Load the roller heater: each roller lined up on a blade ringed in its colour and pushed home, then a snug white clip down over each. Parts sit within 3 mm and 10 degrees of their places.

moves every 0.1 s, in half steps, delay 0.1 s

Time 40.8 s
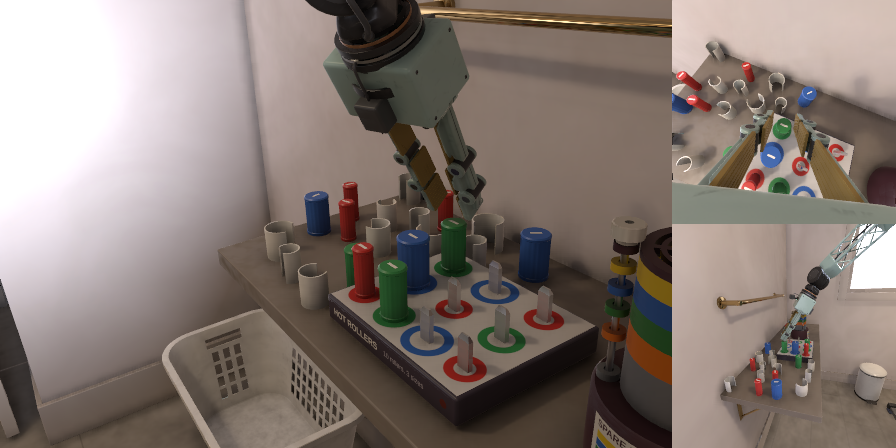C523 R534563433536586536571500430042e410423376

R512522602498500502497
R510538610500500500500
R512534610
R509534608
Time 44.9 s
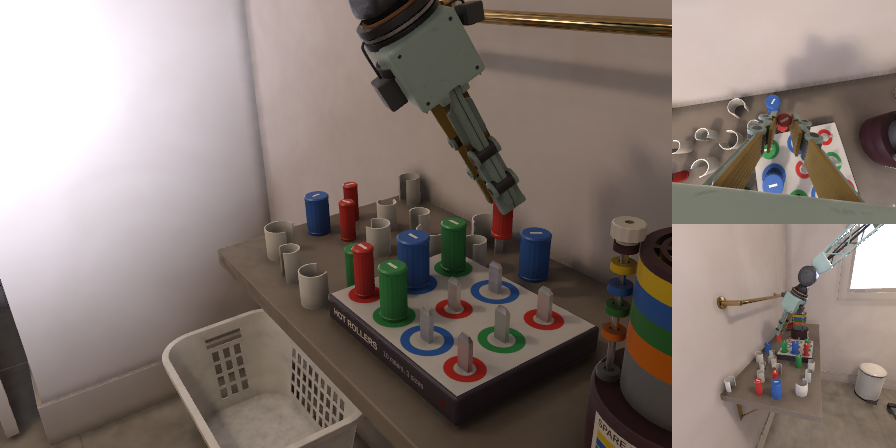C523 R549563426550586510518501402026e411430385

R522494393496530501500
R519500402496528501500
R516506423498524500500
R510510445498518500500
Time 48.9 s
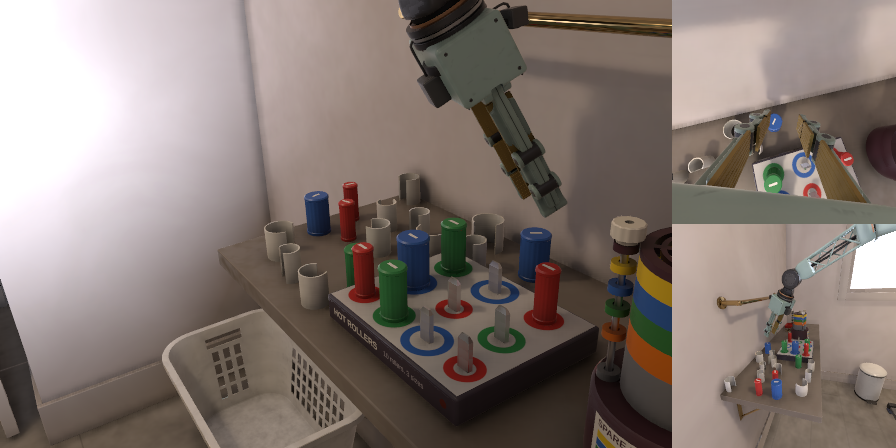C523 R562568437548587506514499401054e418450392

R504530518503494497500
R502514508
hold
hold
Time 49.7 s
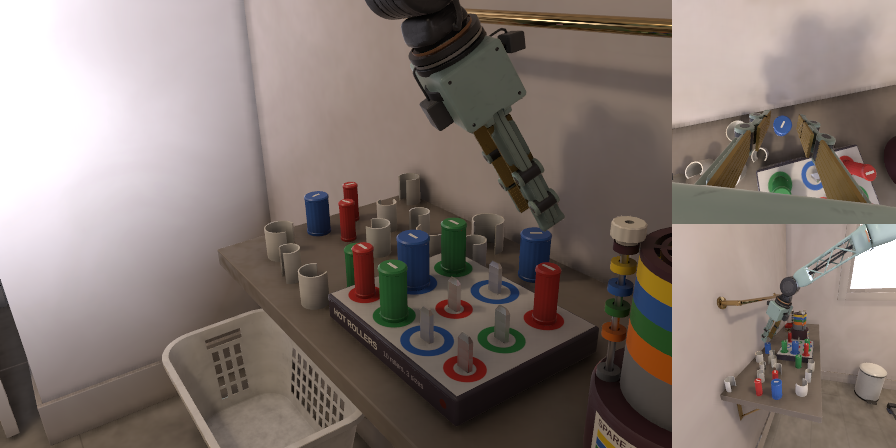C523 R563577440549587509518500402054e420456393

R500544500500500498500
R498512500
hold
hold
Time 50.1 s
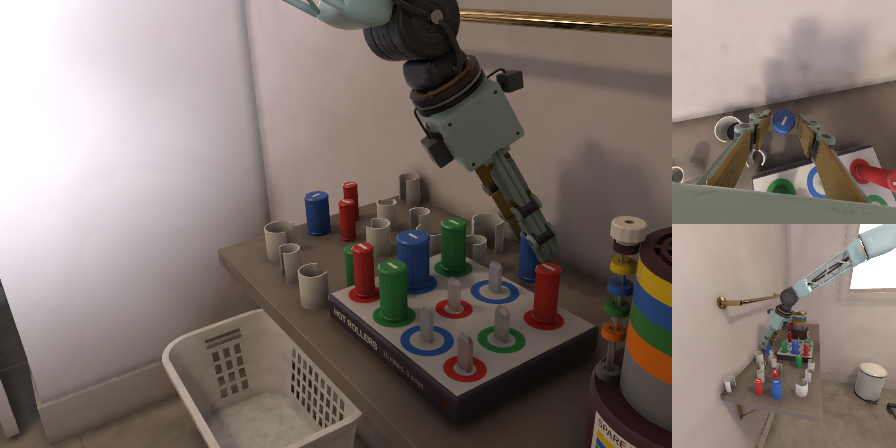C523 R564586441549587509518500402054e422463394

R500498500500500500460
R500500500500500500460
R500500500500500500460
R500500500500500500460
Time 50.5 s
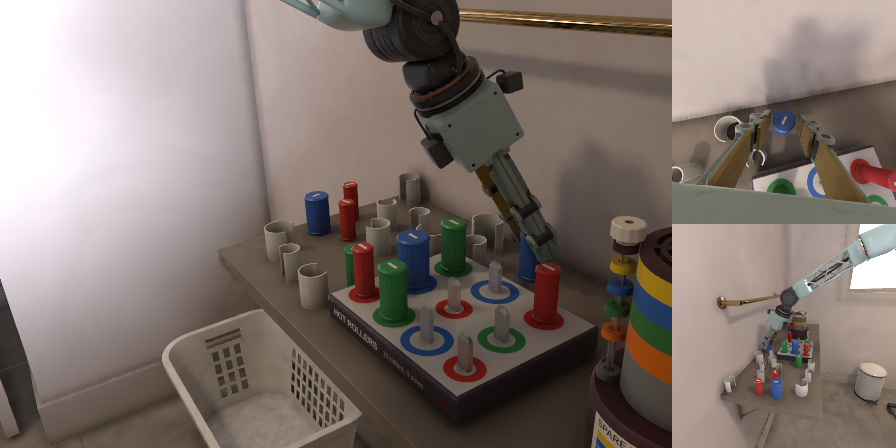C523 R564586440549587509518500402048e422463394

R500502500500500500460
R500500500500500500490
R500496500500502500490
R498474498500512500490
R495448497500522500500
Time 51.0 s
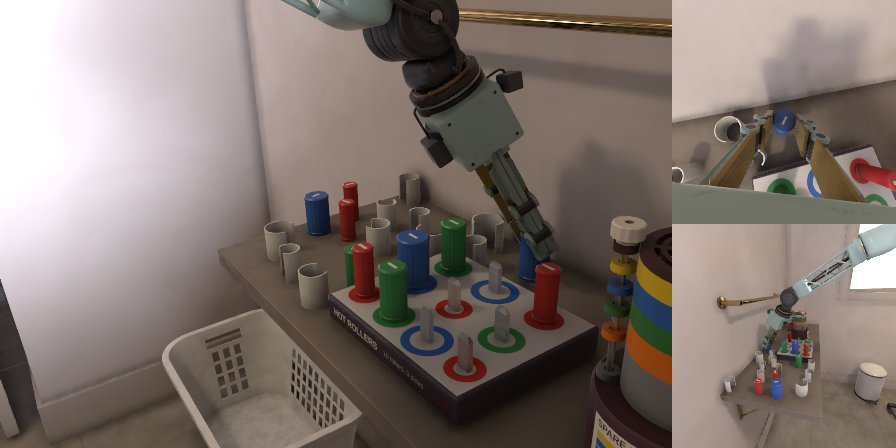C523 R564586440549587508517500401041e422463394

R490432490500532500500
R486438483498538500500
R480444474498540500500
R472450465498542500500
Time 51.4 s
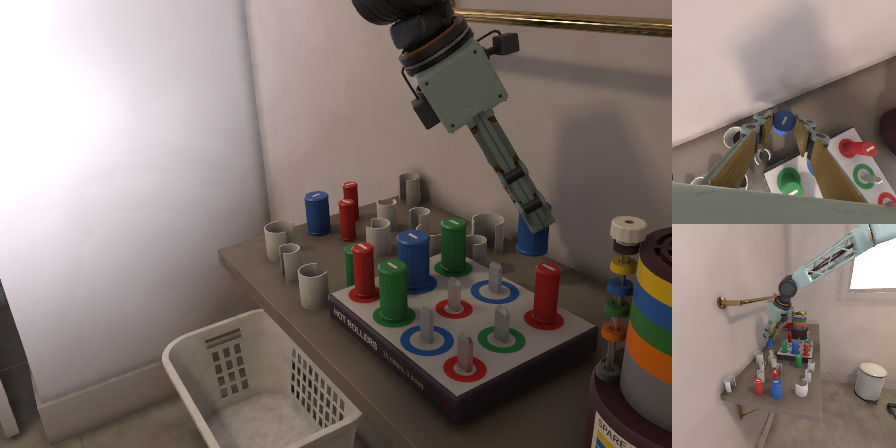C523 R561573438551586498494501400041e418455397

R468462458498542500500
R463470453497542503500
R462476449497542503500
R460480447497542503500
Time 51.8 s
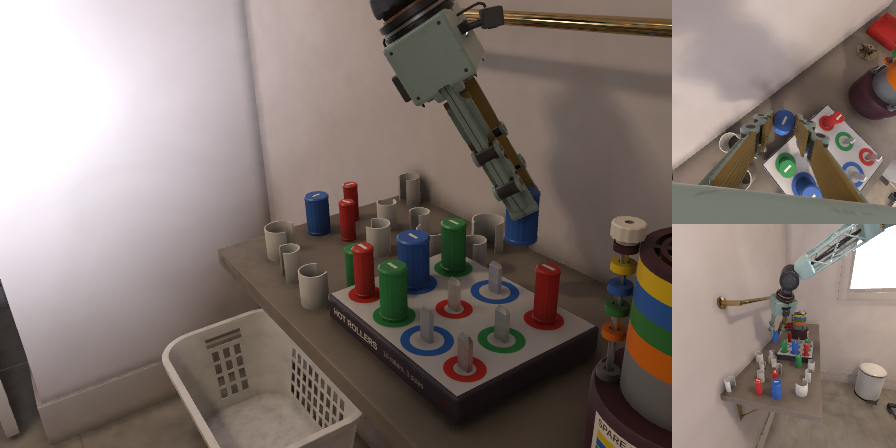C523 R554565430548586484465502406041e414447399

R460488447497542503500
R463492451497540503500
R471500459498532502500
R479508472498524502500
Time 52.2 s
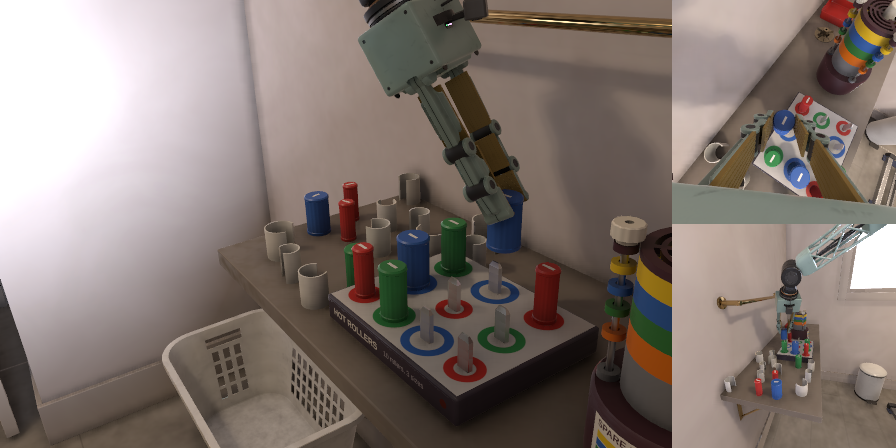C523 R546562420541586471441501419041e412443399

R488510484498514502500
hold
hold
hold
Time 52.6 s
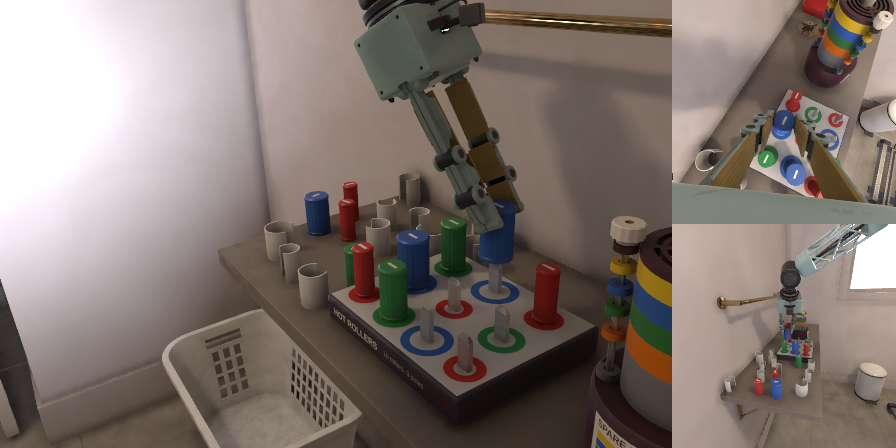C523 R544564417538587468434500425041e412444399

R500506500
R500512500
R500520500
R500526500
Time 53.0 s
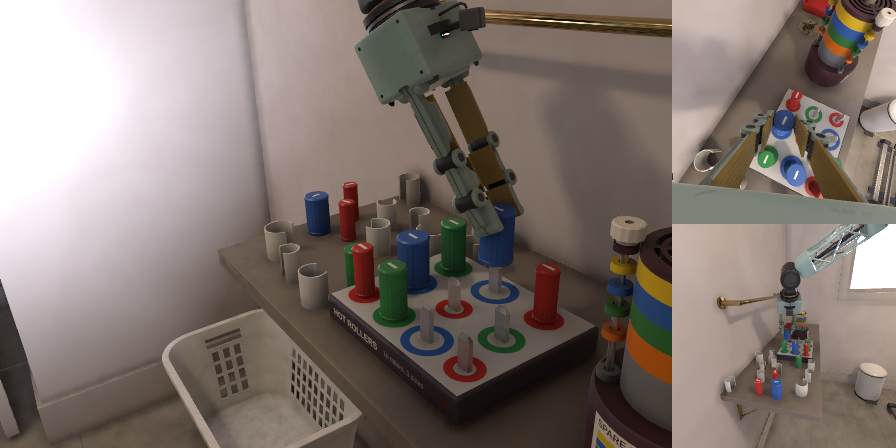C523 R544565417538587468434500425041e413445400

R500536500
R500542500
R500538500
R500528500
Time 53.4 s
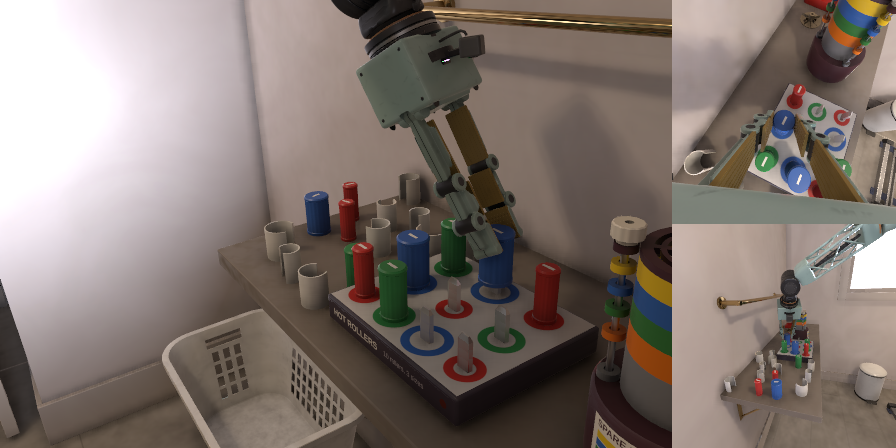C523 R544573417538587467434500425041e414449400

R500520500
R500514500
R498508500500500500500
hold
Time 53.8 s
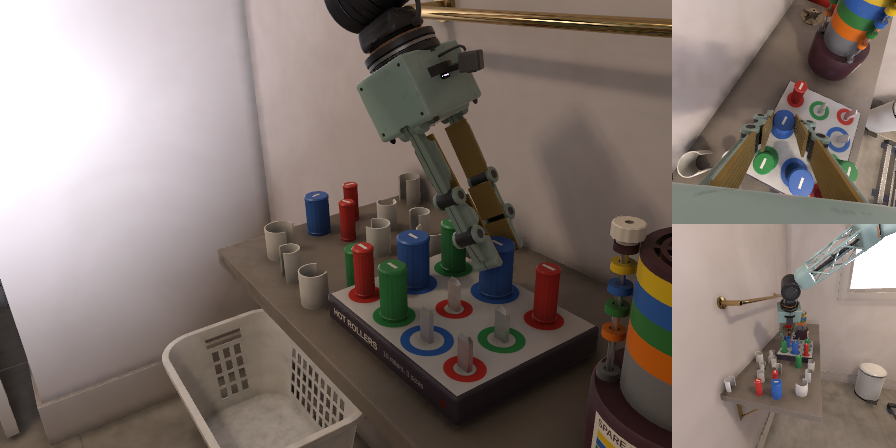C523 R544576417538586467434500425041e415451401

hold
R500508500500500502510
R500508500500500502509
hold
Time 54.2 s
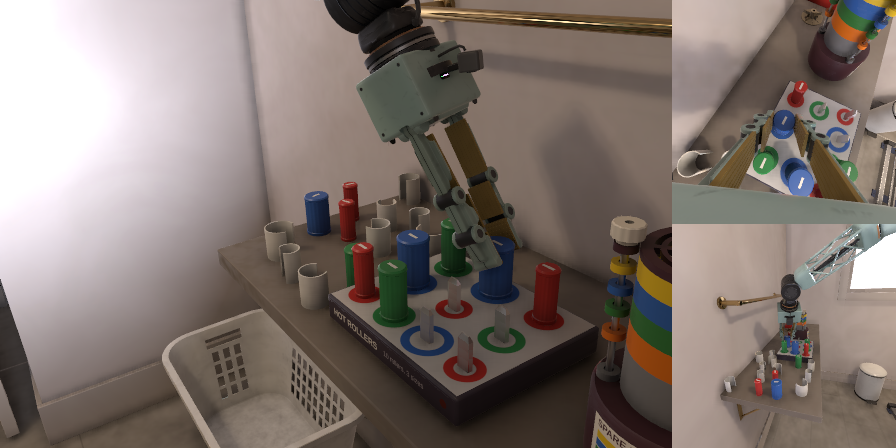C523 R544576417538586467435500424043e415451401

hold
R500492500
R500468500
R497438503502496502500
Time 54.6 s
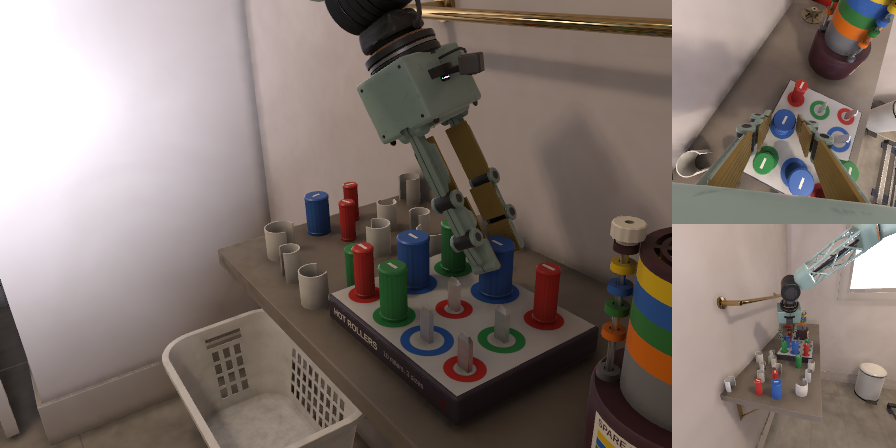C523 R544576417538587467435500424050e415451401

R485414516506488507500
R472412533509484512500
R456448559510482516500
R439490579510480516504
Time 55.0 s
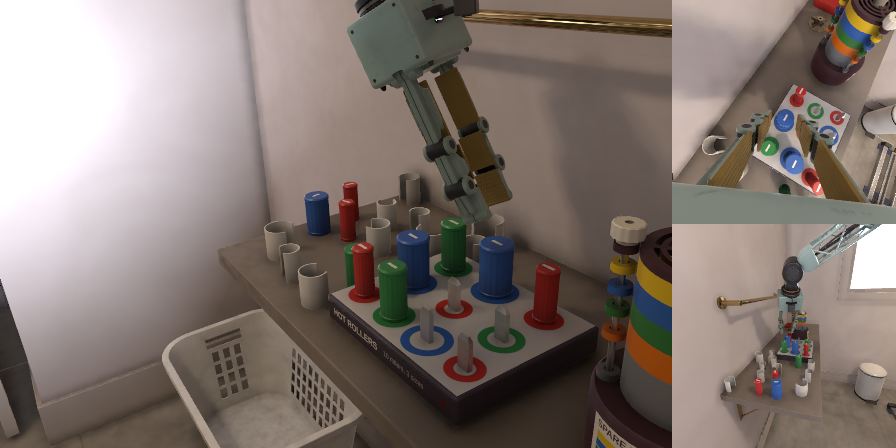C523 R540560421536590474441501419050e411439399

R429520589508480517500
R425522590508480517500
R427522590508480519500
R427526590508480519500
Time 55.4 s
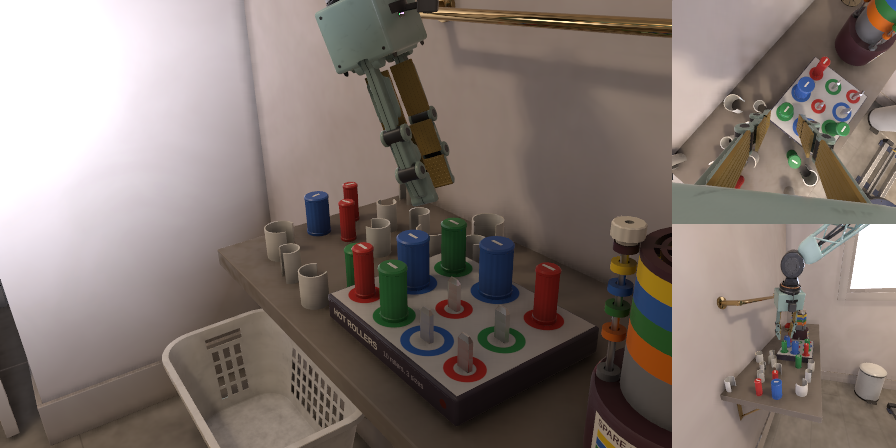C523 R526562440530594484454500411054e406434403

R430526591508480519500
R428524592508478519500
R429524589508478519500
R427524590508480519500
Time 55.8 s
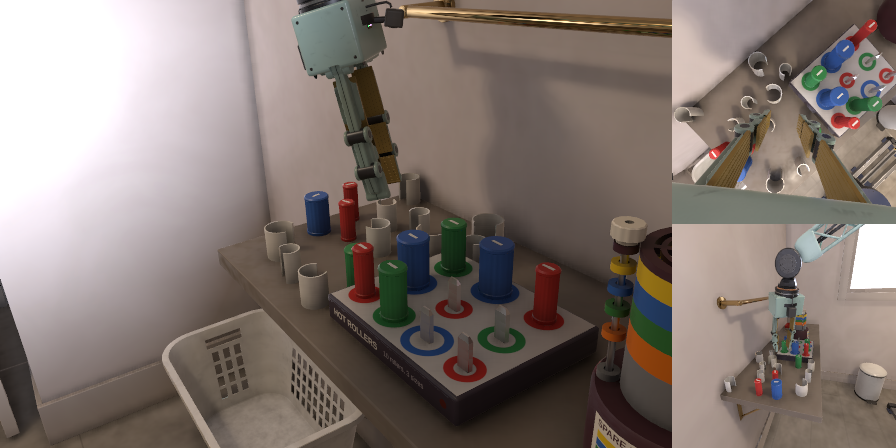C523 R512567459521598492468499405054e402435411

R428524592506480519500
R429526589504480520500
R432524584504480520500
R437522579504482518500
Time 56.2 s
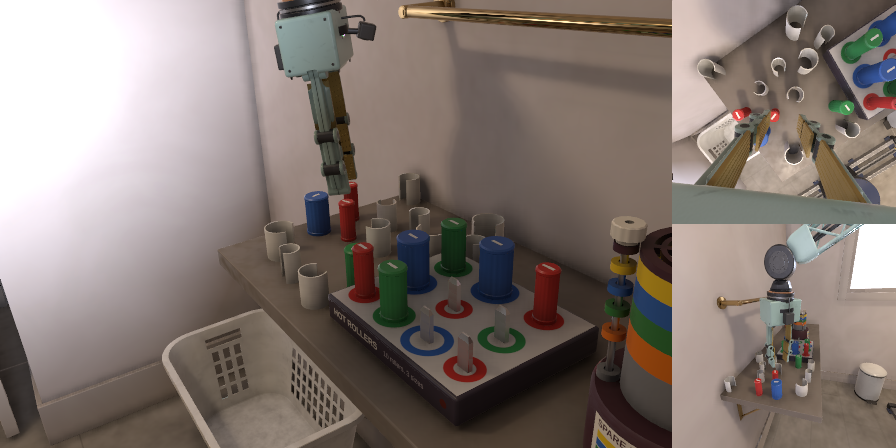C523 R498572478510599497482499402054e400440419

R449518564503486516500
R461516547503490512500
R480508523504494507500
R492502508
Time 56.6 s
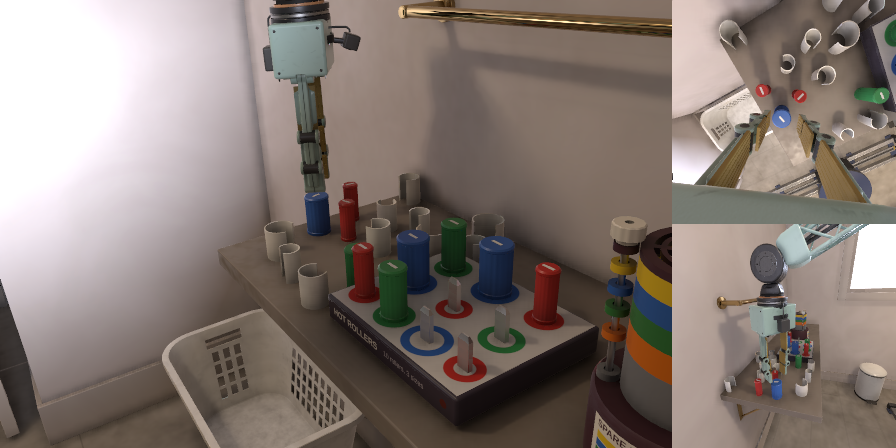C523 R488575491501600499491499400054e398447427

hold
hold
R500530500
R500556500
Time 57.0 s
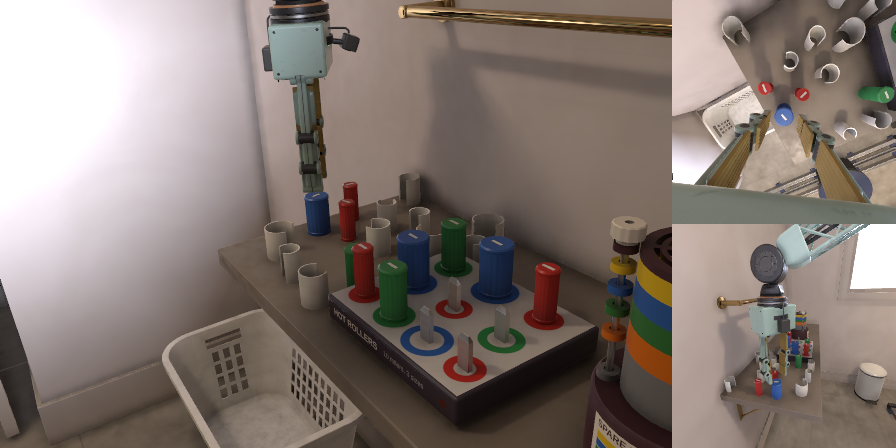C523 R488575491500600500492500400054e398447426

R502562500
R502538500
R500516500
hold
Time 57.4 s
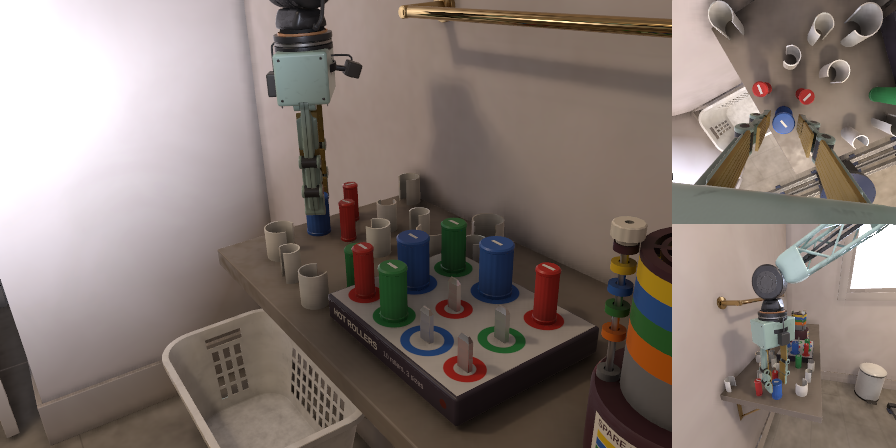C523 R488586491500600500492500400054e400453428

hold
R500498502500500500460
R500500502500500500460
R500500500500500500460
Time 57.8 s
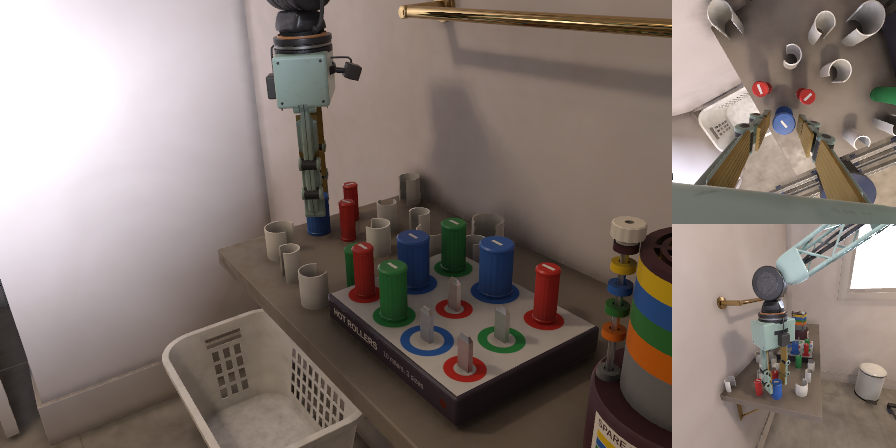C523 R488586491500600500492500400051e400453428

R500500498500500500460
R500500500500500500490
R500500500500500500490
R500494500500500500490
R502470498500494500500
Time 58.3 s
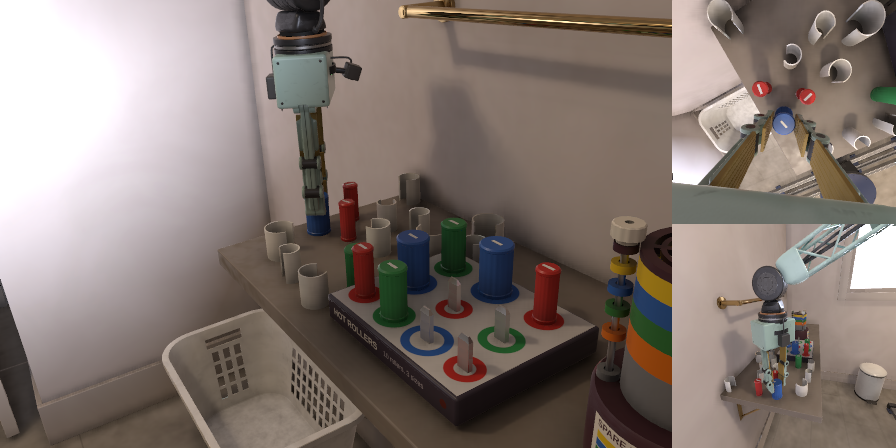C523 R488586491500600500492500400041e400453428

R503440495500486500500
R506412482500476500500
R511406467500470500500
R521412444498468502500
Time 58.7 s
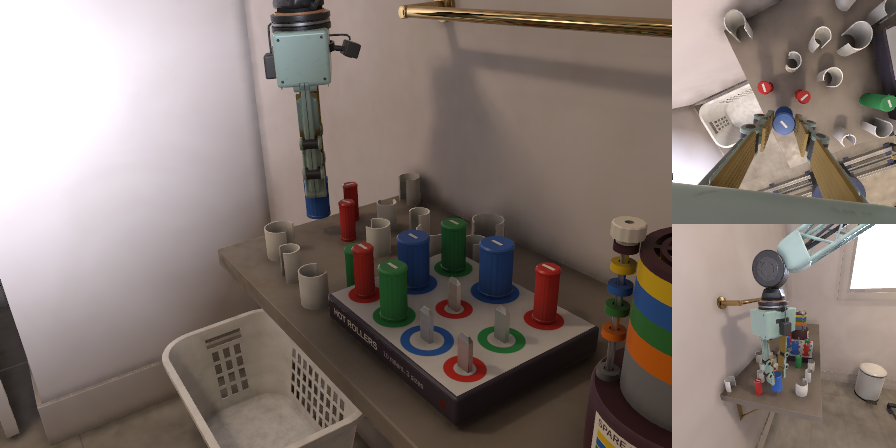C523 R489575489501600500501500400041e399446425

R527428425498466502500
R533450409498466502500
R536462400498466502500
R539478397498468500500
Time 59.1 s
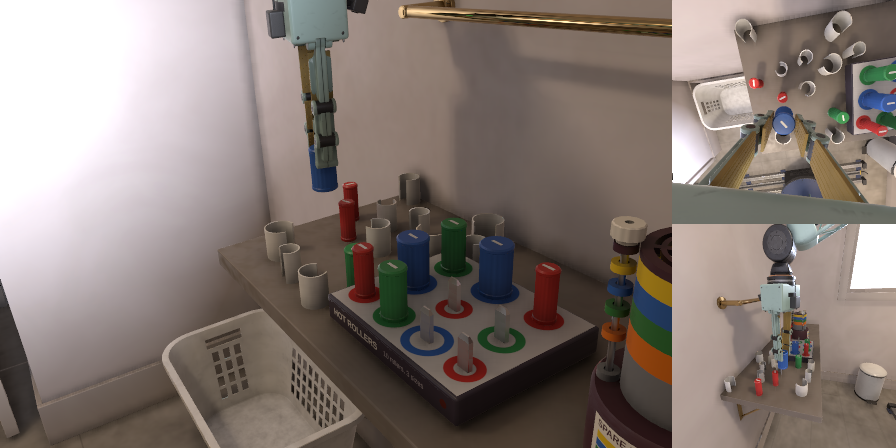C523 R493560475501600501526501403041e399434415

R537486396498468500500
R537488396498466500500
R539486395498466500500
R539488395498466500500
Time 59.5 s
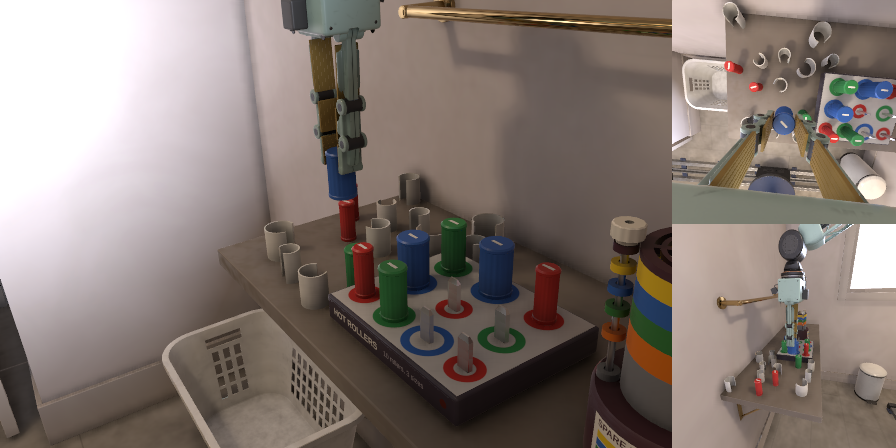C523 R500556453500600501549501413041e402428402

R539486395498466498500
R537486396498468498500
R537486398498468498500
R539488395498466500500
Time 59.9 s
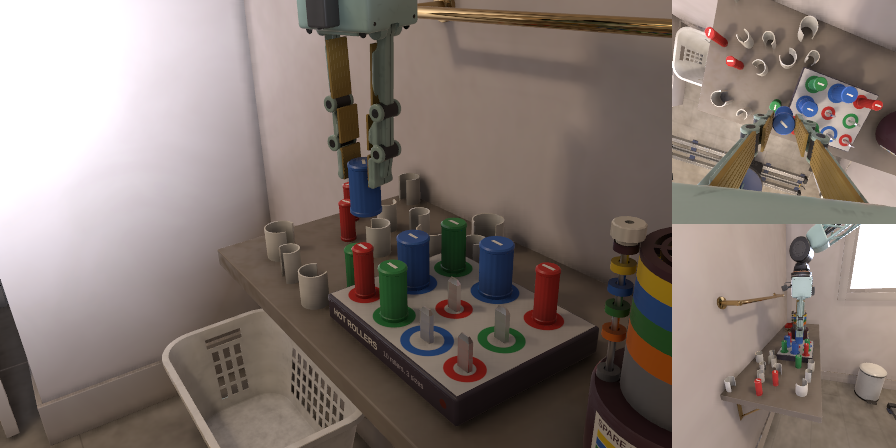C523 R508553430500600501569501428041e406424389

R539492395498466500500
R539500395498468500500
R537508398498468498500
R532530411498468498500
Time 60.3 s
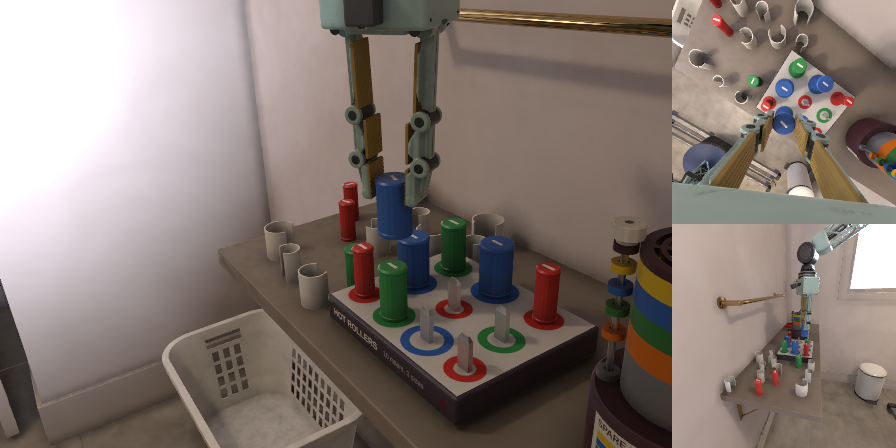C523 R515551408499600501585501447041e410424377

R525548429498470498500
R517556457498478498500
R508548480498484498500
R501528496
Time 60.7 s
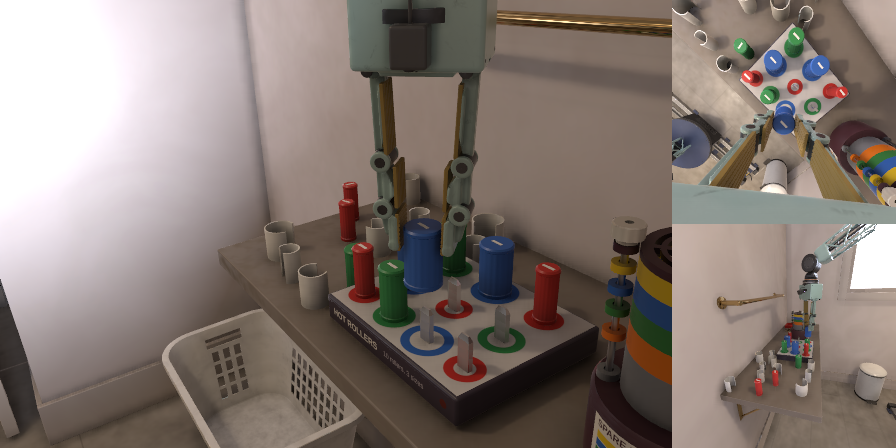C523 R520560393499600501594501466041e415429368

R500510500498496498500
hold
hold
R500494500
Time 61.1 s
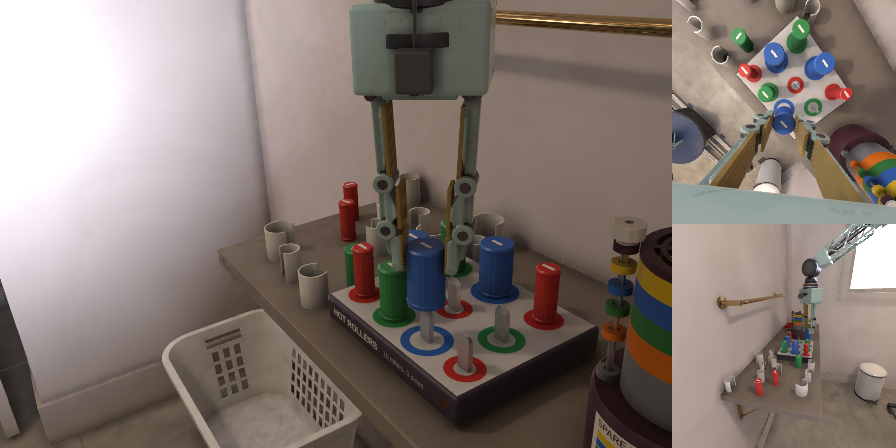C523 R520563392500600500595500470041e416430369

R500486498498502500500
hold
R500496500498500500500
hold
